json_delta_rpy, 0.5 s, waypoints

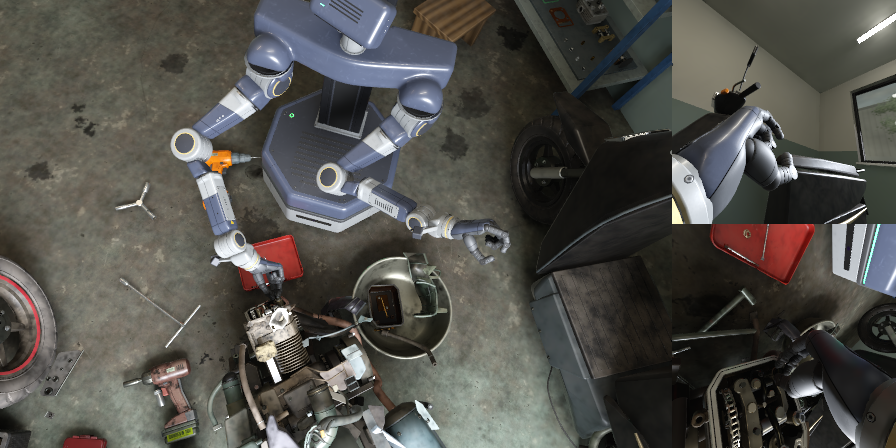R 604 -47 289, 70 57 -43, -67 32 -67, 3, tips 15 38 124, 23 58 125, 5 54 124, -10 43 56, -22 41 51. L 453 483 677, 66 75 4, 41 -31 -86, 12, tips 18 -28 106, 17 -66 108, 6 -43 74, -10 -40 66, -22 -39 60. Base. Camera 881 62 1641, -38 1 -92, -24 97 11

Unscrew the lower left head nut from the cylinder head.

{"right": {"position": {"x": -0.6, "y": 0.7, "z": -1.0}, "rotation": {"roll": -36.2, "pitch": -18.5, "yaw": 26.1}, "grip": 0.00, "thumb": {"thumb_x": -0.9, "thumb_y": 1.8, "thumb_z": -0.1}, "index": {"index_x": 0.0, "index_y": -1.2, "index_z": 0.0}, "middle": {"middle_x": -0.1, "middle_y": -1.0, "middle_z": 0.0}, "ring": {"ring_x": -0.4, "ring_y": -0.5, "ring_z": -0.1}, "little": {"little_x": 0.7, "little_y": -0.9, "little_z": 0.9}}, "left": {"position": {"x": 0.4, "y": 0.1, "z": -0.3}, "thumb": {"thumb_x": -0.1, "thumb_y": 0.0, "thumb_z": -0.1}, "index": {"index_x": -0.1, "index_y": -0.1, "index_z": 0.0}, "middle": {"middle_x": 0.0, "middle_y": -0.9, "middle_z": -0.6}, "ring": {"ring_x": 0.0, "ring_y": 0.1, "ring_z": 0.0}, "little": {"little_x": -0.1, "little_y": -0.1, "little_z": 0.4}}, "base": {"forward": 0.1, "left": -0.1, "turn_left": 0.0}}
